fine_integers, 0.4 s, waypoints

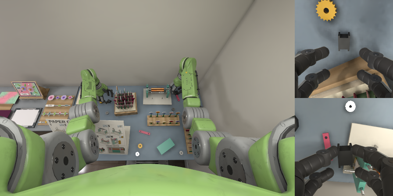R 561 -214 134, -7 4 -100, -17 98 6, 15, tips 18 -14 147, 18 18 148, -18 24 146, -18 -23 146. L 535 303 69, -8 -18 -98, 90 -43 0, 41, tips 18 29 147, 18 -29 147, -18 -29 147, -18 28 147. Base. Head 0 62. Camera 100 0 895, 47 0 -88, 0 -100 0
56063,-21421,13411,2693,-30664,-771,1541,1768,-1371,14734,1842,1771,14839,-1842,2397,14638,-1842,-2344,14629,53462,30342,6865,25530,16134,-2581,4143,1835,2877,14676,1842,-2866,14665,-1842,-2856,14654,-1842,2837,14665,0,0,0,-4,10813

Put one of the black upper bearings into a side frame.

61065,-16923,13911,-251,-31810,-87,104,1774,-85,14193,1842,15,14230,-1842,2389,14643,-1842,-2334,14635,53262,30342,6865,25520,16127,-2575,4157,1835,2882,14673,1842,-2842,14662,-1842,-2833,14651,-1842,2788,14654,-11,-6,-1,-4,10813
